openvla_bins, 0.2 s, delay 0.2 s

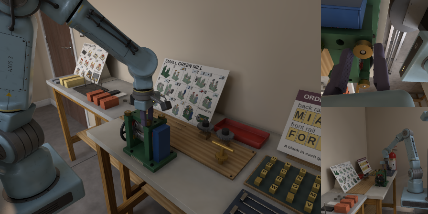R -52 49 688, 1 91 42, -46 38 -80, 32. Base. Camera 1369, -1 -91 -42

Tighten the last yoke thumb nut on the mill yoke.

128 129 128 129 124 128 65 128 128 128
